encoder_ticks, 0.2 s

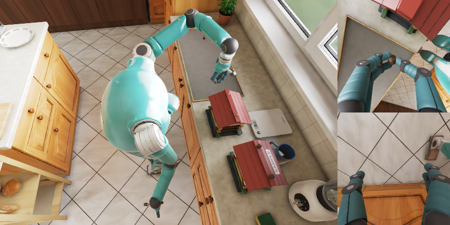R joints 34 1 143 67 164 53 -35, 2 -435 414, 0 0 -100, 0 100 0, 126, tips 0 -75 146, 12 74 147, -12 74 147. L joints 112 56 -74 103 -71 94 -82, 436 99 1074, -1 -1 -100, -90 -43 1, 5, tips 0 11 145, 12 -13 147, -12 -10 146. Torso joints 464. Base. Camera 75 -525 1866, 7 50 -86, 99 -14 0
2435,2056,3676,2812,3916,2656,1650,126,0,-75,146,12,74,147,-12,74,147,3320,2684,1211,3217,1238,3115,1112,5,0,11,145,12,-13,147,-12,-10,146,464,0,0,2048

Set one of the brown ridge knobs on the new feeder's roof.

2431,2057,3676,2806,3914,2651,1651,126,0,-75,146,12,74,147,-12,74,147,3371,2600,1219,3129,1265,3148,1157,0,0,-9,134,12,5,139,-12,4,139,466,0,0,2048
